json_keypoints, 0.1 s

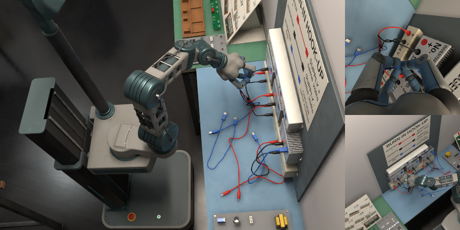R 559 215 221, 60 13 -79, 79 -24 57, 9, tips 0 -19 154, 9 0 149, 0 9 149, -19 0 154. Base. Camera 469 -579 1377, -15 48 -87, 99 3 -16
{"arm": {"points": [486.9, 199.4, 314.9, 548.2, 218.6, 212.5, 570.7, 211.9, 228.7], "thumb": [0.0, -19.0, 154.0], "index": [8.6, 0.0, 149.1], "middle": [0.0, 8.6, 149.1], "ring": [-18.8, 0.0, 154.1]}, "base": [0.0, 0.0, 0.000]}

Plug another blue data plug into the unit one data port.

{"arm": {"points": [492.1, 211.2, 313.9, 577.5, 221.1, 229.7, 589.0, 210.8, 242.5], "thumb": [0.0, 3.7, 140.1], "index": [-14.9, 0.0, 130.4], "middle": [0.0, -14.0, 131.3], "ring": [16.1, 0.0, 128.2]}}
